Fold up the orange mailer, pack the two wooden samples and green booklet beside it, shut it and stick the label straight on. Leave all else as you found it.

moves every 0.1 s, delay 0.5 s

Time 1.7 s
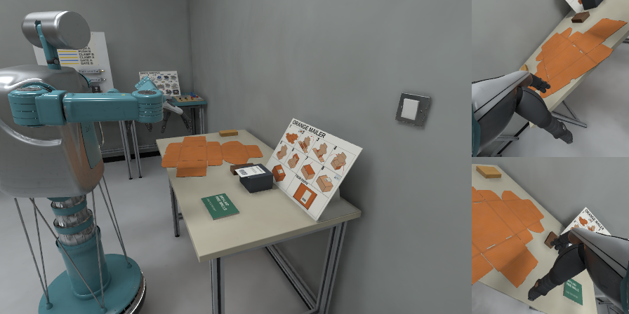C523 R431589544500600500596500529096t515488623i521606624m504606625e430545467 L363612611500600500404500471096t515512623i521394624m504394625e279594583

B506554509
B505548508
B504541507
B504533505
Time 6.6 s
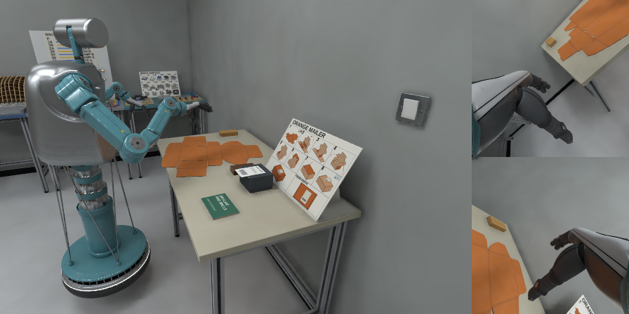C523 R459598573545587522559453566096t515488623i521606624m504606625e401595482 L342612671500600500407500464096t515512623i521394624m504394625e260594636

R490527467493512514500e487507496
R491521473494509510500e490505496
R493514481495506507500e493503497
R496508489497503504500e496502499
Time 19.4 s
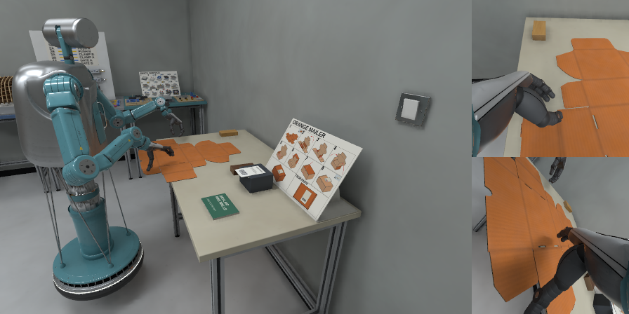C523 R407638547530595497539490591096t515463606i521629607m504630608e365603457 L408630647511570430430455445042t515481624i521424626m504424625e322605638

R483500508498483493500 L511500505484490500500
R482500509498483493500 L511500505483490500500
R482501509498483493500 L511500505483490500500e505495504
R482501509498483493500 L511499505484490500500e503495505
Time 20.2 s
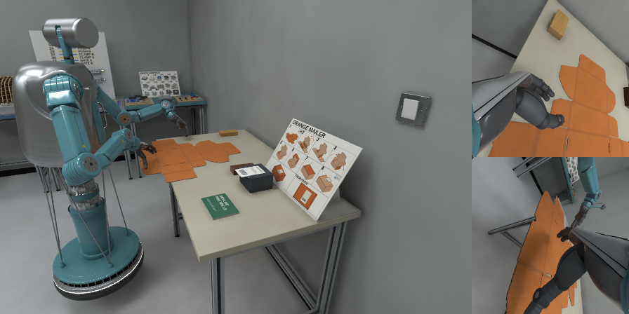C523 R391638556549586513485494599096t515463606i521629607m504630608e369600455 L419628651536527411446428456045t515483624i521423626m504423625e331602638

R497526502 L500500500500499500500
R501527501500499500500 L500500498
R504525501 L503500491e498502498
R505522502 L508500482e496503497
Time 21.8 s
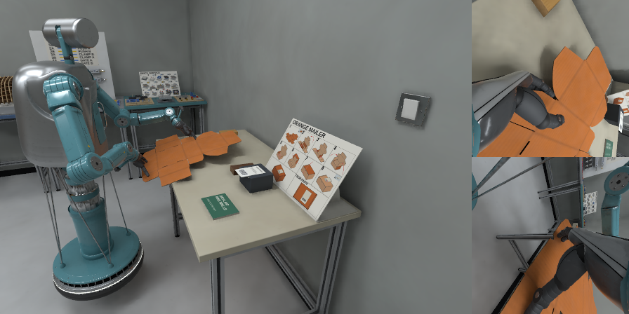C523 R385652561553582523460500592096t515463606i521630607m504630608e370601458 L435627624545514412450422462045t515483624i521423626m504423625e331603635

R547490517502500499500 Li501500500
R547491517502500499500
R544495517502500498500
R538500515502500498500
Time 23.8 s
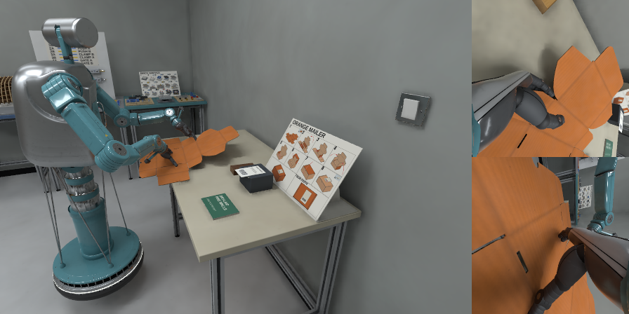C523 R419645573557578527461497592096t512463606i518631606m504630608e389595470 L435627624545514412450422462047t515483624i521423626m504421626e331603635

L505499503496502509500
Rt510503502 L505499503496502511500
Ri508496503 L505499503496502511500i501500499
Rt510503503 L505500504496503511500
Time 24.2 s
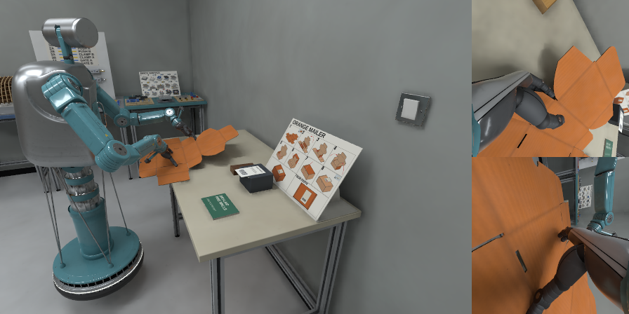C523 R419645574557578527461497592096t514463605i520631606m504630608e389595470 L435627624544514411452420464046t515484624i521424626m504422626e332602635

Rt510504503 L505500504496503511500
Ri508495504 L502500503496502509500i500498500
Rt511504503 L497501499497502506500
Ri507495504 L496502492500502501500m500506498
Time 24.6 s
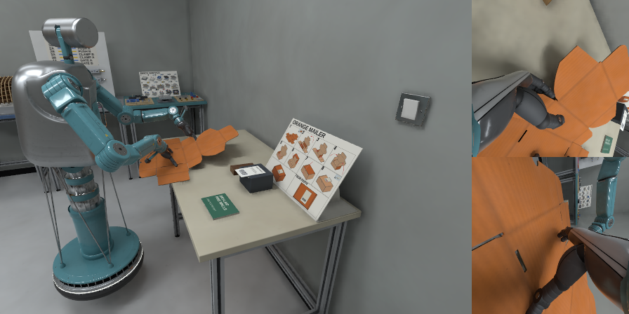C523 R419645574557578527461497592096t514463605i521630606m504630608e389595470 L436627625539514409463412470044t515484624i521426625m504423626e339597637

L501501482502502495500i500499501
L506499478503502490500
Rt507505503 L508497483503502489500
L508496488503503489500
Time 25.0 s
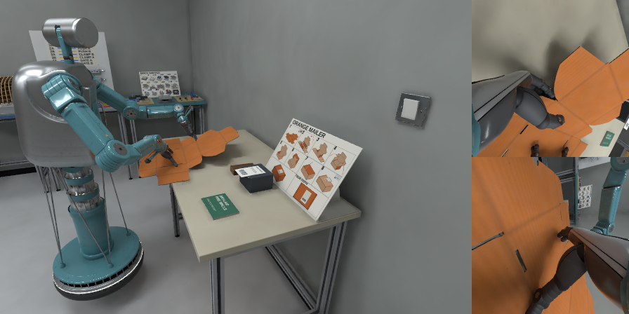C523 R419645574556578527461497592096t515463605i522630606m504630608e389595470 L437628626534514407473407476045t515483624i521425625m504422626e345591639

Rt504505503i506497502 L505496491503503488500
Rt502506504 L503497492503503488500m500506500
Rt501506504 L500498492503502488500i500502499
Rt501506504 L500498492503502489500i501503499
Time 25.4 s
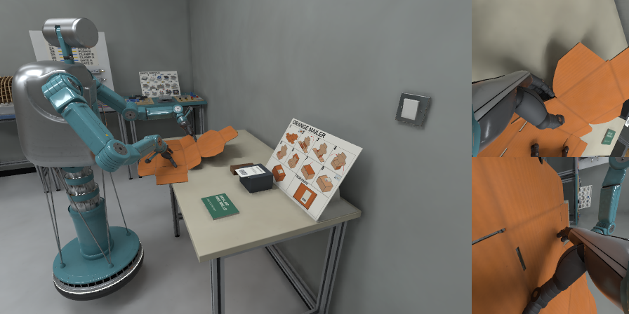C523 R419645573556578526461497592096t520462605i522629608m504630608e389594470 L437628621534515407465410473046t515483624i521422626m505423625e343594636

Rt500506504 L499498492502503490500
Rt500506504 L499498493501503492500e493505500
Rt500506504i509498501 Li501504499m500504500e495503501
Rt500506504 Li500504500
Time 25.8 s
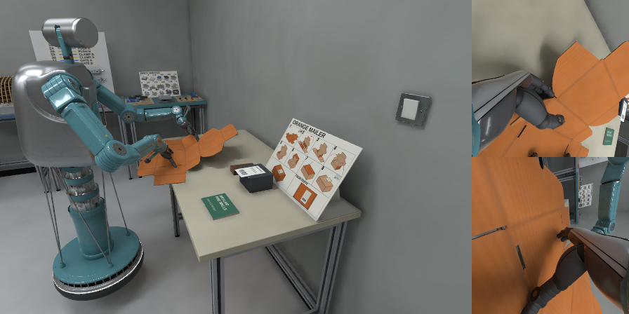C523 R419645573557578526462498592096t519462604i520629608m504630608e389595470 L439626619533515407450419469046t515483624i521421626m504424625e340597635

Ri509499501 Lm499503501
hold
Rt501506504i510499501
Rt501506504i510499501 L499501497499500500500m500503500
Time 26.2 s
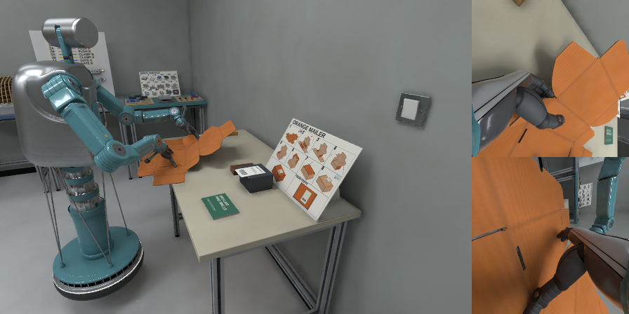C523 R419645573557578526462497593096t517462604i520628608m504630608e389595470 L438626618533515407440427467045t515483624i521422625m504425625e337599635

R498510501500496500500 L497501501499499500500i501504500m500502500e494502504
R497510502499494500500i509499501 L494501505499498500500e489504506
R497509502499493501500i509499501 L491500508499496499500e485506505
R498510503499491501500 L489500508499495499500e481509503
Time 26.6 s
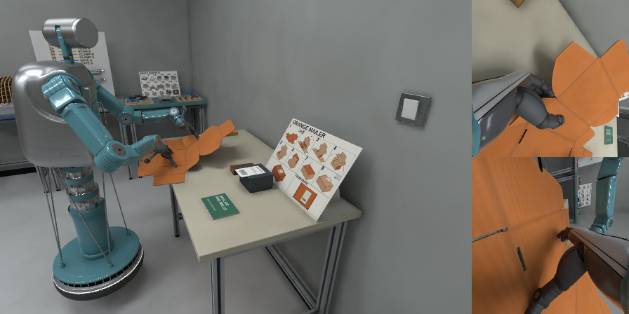C523 R419645573557578526462496593096t515463605i520629607m504630608e389595470 L438625618533515407440427467045t515483624i521422625m504424626e337599635

R498510503499491500500 L487500508500494499500m501502499
R498510503499490500500i507498502 L486500508500493500500
R498510503499490500500i506497502 L485500508499492500500m501501499
R498509503499490500500 L486500507499493499500
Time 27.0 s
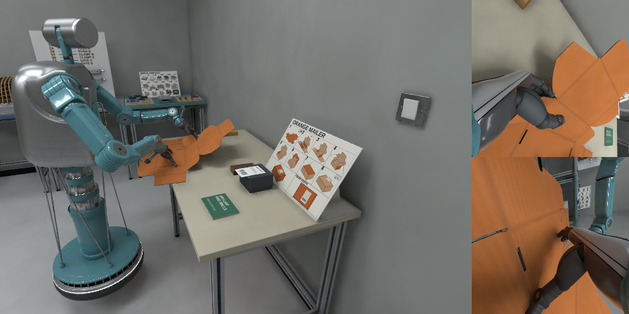C523 R418645574555578529457496590096t514463605i523630607m504630608e390594470 L435626621537514408441427465045t515483624i521424626m503424626e333601637

R498510502500491501500 L488500506500494499500
R499509502500492501500i505496503 L491499505500495500500i501502499
R499509501499494500500 L493499503500496500500
Ri504495504 L496499502
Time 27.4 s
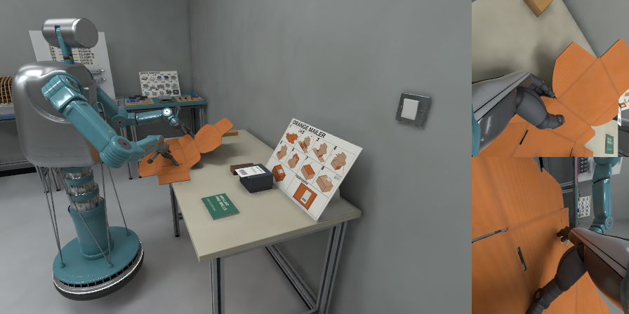C523 R418645576552578534449497586096t514463605i523631606m504630608e395590471 L430626624545514412445427460045t515483624i521424626m504424625e324605638

Rt503505504 L499500501
L501500500500500499500m500503500
Rt503505503i504494504
Ri503494504
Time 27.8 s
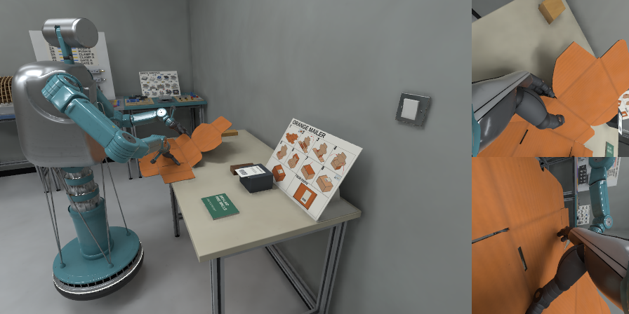C523 R417645577549578538442497582096t514463605i523632605m504630608e399586473 L425626626552514416449427455046t515483624i521423625m504423625e317607637

Ri503493505 Li500503500
R498501499
R498490499t503504503i503493505
R488484495500500501500i503493504
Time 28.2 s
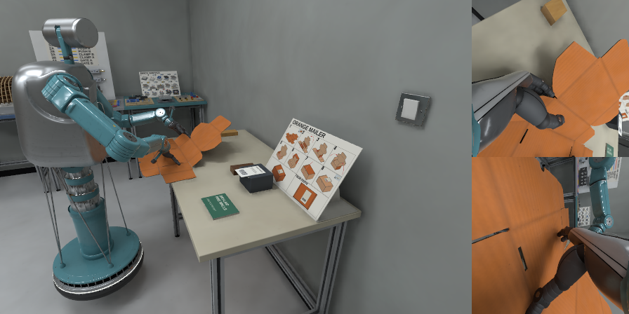C523 R417645577549578538442497581096t515463605i522632606m504630608e399586473 L425626626552514416448427455046t515483624i521423625m504423626e316608637

R475483488499503501500i501496502 Li500502500
R463490480499506501500t500498500i498502499 Lm500499499
R455500476498508501500t498497499i497505497 Lm500498500
R451508474498509501500t498497498i497505497 Li500500501
R451509474498510501500
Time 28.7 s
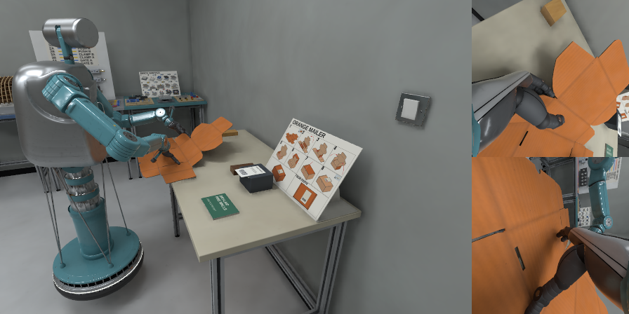C523 R417642577549579538441497581096t516466607i525626610m504630608e399585471 L426625627553514416448427455044t515483624i521424625m504424625e317608637

R457512477499509501500 Li500499500
R466517481499507500500
R480523489499504500500
R495525498
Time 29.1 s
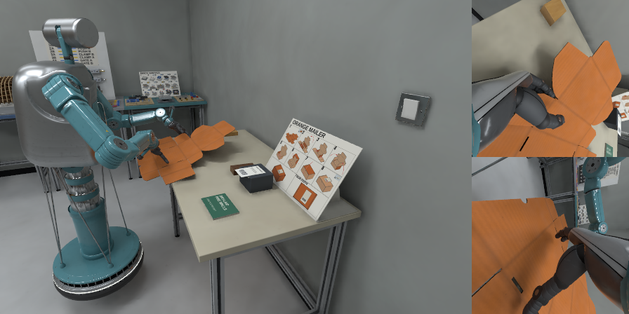C523 R398641567551581530451498587096t516465607i522629608m504630608e387592461 L426626626552514416448427455045t515483624i521425626m504424625e316608637

R505525502
R508523503
R506516502
R503508501
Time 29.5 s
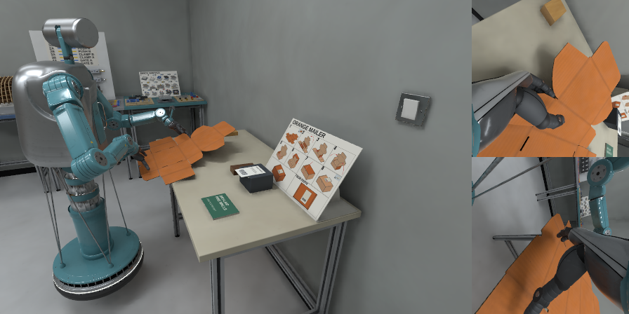C523 R384647558553581524460499592096t515464606i522630607m504630608e372598455 L425626626552514416448427455045t515483624i521423626m504423625e316608637

hold
hold
Rt500499500 L502499498500502499500
L504498494501503498500
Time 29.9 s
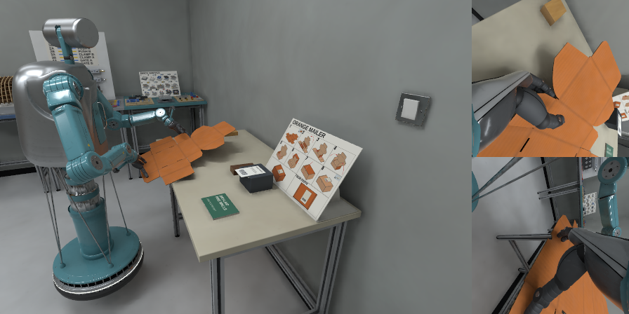C523 R386656559553582524460499592096t515464606i522630607m504630608e371600457 L425626626552514416448427455045t515483624i521424626m504423625e316608637

L506497491502505497500
Rt499500500 L507497489503506496500
L507497491502506496500
R500499500i499500500 L505498493502505497500
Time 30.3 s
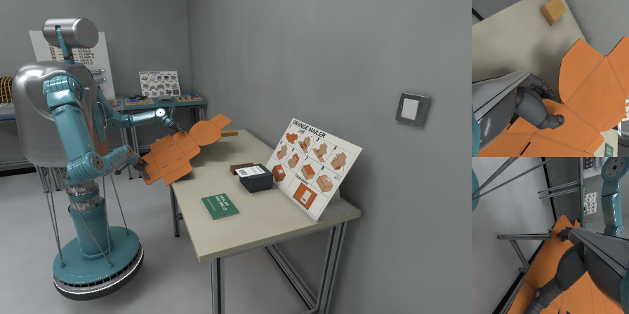C523 R386657559553582524460499592096t515464606i522630607m504630608e371600457 L426626626552514416448427456045t515483624i521424626m504423625e317608637

R498491498t499501500 L503499496501503498500
R498482496 L501500498
R506475499500499500500t500501500i500499500
R518472504501499499500t501500500
